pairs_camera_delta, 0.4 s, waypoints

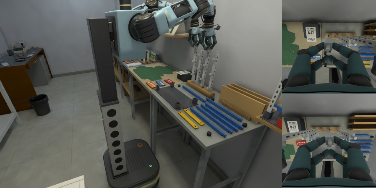R 466 -322 1034, 19 84 52, 36 43 -83, 10, tips 19 -12 130, 19 14 131, -19 5 127, -19 -5 127. L 416 -382 1150, 19 83 52, 36 43 -83, 10, tips 19 12 130, 19 -14 131, -19 -5 127, -19 5 127. Base. Camera 1350, -3 -88 -47

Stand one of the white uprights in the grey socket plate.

R: position x=-8 y=-23 z=-19 rotation rx=+0.1 ry=+5.8 rz=+3.2 grip=-10 thumb thumb_x=+0 thumb_y=+32 thumb_z=-22 index index_x=+0 index_y=-45 index_z=-40 middle middle_x=+0 middle_y=-35 middle_z=-32 ring ring_x=+0 ring_y=+35 ring_z=-32 | L: position x=-5 y=-30 z=-17 rotation rx=-0.3 ry=-5.0 rz=-2.6 grip=-10 thumb thumb_x=+0 thumb_y=-32 thumb_z=-22 index index_x=+0 index_y=+46 index_z=-40 middle middle_x=+0 middle_y=+35 middle_z=-32 ring ring_x=+0 ring_y=-35 ring_z=-32 | base forward=+0 left=+0 turn_left=+0.0
